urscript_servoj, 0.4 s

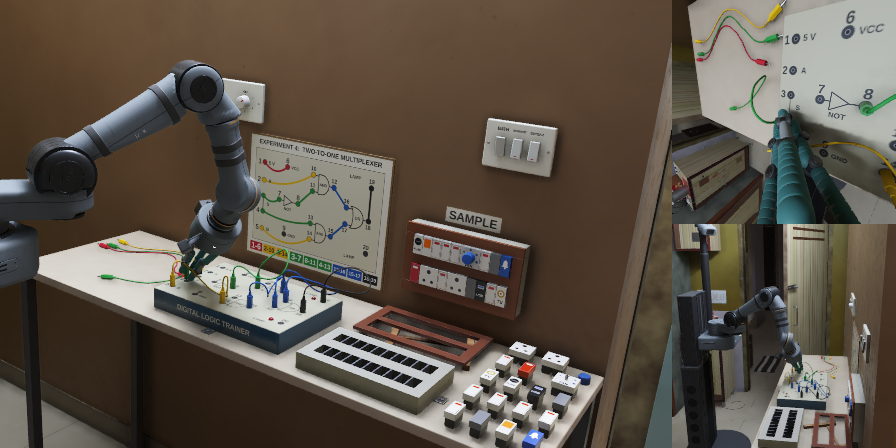R joints 38 -9 51 113 49 52 -141, 543 -89 80, 21 60 -78, 69 -65 -32, 15. Torso joints 773. Base. Camera -688 -1132 682, 84 46 -28, 49 -87 7
servoj([0.6684, -0.1549, 0.8938, 1.9726, 0.8603, 0.9012, -2.4557])
rq_move(226)
set_torso([0.773])
set_base([0.000, 0.000, 0.0000])

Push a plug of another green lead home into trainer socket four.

servoj([0.6518, -0.1590, 0.8593, 1.9987, 0.8553, 0.8522, -2.4065])
rq_move(196)
